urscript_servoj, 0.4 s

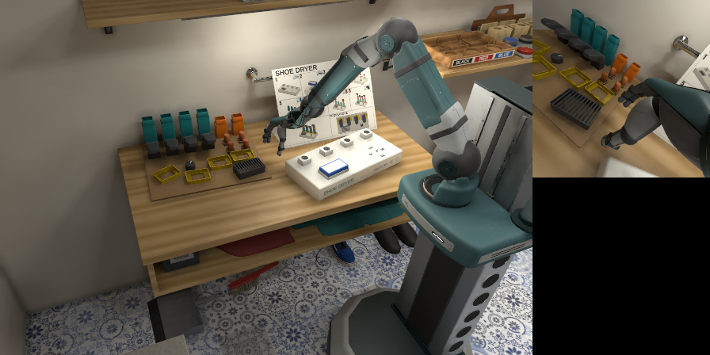R joints 63 35 111 -6 25, 350 -510 899, 27 3 -96, 13 -99 0, 72, tips 15 3 125, 23 90 126, 6 90 126. Torso joints 628. Base. Camera 848 650 1751, -30 -73 -62, -93 37 1
servoj([1.1005, 0.6124, 1.9358, -0.1040, 0.4364])
rq_move(63)
set_thumb([0.015, 0.003, 0.125])
set_index([0.023, 0.090, 0.126])
set_middle([0.006, 0.090, 0.126])
set_torso([0.628])
set_base([0.000, 0.000, 0.0000])

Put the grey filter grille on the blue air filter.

servoj([1.1032, 0.6104, 1.9381, -0.1047, 0.4351])
set_index([0.023, 0.091, 0.126])
set_middle([0.006, 0.091, 0.125])
set_base([0.083, 0.000, 0.0000])
